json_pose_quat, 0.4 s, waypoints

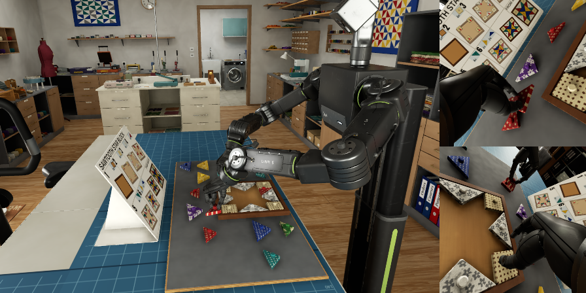R 496 -55 72, 1 1 -100, 66 75 1, 24, tips 12 14 104, 13 65 105, 5 36 62, -8 34 55, -18 33 50. L 566 151 82, 0 0 -100, -91 41 0, 3, tips 13 -29 105, 13 -51 106, 6 -38 54, -8 -35 49, -18 -34 44. Base. Camera 636 1031 597, -9 -94 -33, -99 10 -2
{"right": {"position": [0.496, -0.055, 0.072], "rotation": [0.005, 0.350, 0.937, 0.006], "gripper": 0.024, "thumb": [0.012, 0.014, 0.104], "index": [0.013, 0.065, 0.105], "middle": [0.005, 0.036, 0.062], "ring": [-0.008, 0.034, 0.055], "little": [-0.018, 0.033, 0.050]}, "left": {"position": [0.566, 0.151, 0.082], "rotation": [0.001, -0.544, 0.839, -0.002], "gripper": 0.003, "thumb": [0.013, -0.029, 0.105], "index": [0.013, -0.051, 0.106], "middle": [0.006, -0.038, 0.054], "ring": [-0.008, -0.035, 0.049], "little": [-0.018, -0.034, 0.044]}, "base": [0.000, 0.000, 0.000]}

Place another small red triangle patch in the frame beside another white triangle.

{"right": {"position": [0.600, -0.068, 0.058], "rotation": [0.002, 0.348, 0.937, 0.001], "middle": [0.005, 0.037, 0.061]}, "left": {"position": [0.515, 0.062, 0.074], "rotation": [-0.002, -0.456, 0.890, -0.003], "gripper": 0.000, "thumb": [0.013, -0.035, 0.103], "index": [0.014, -0.044, 0.104]}}
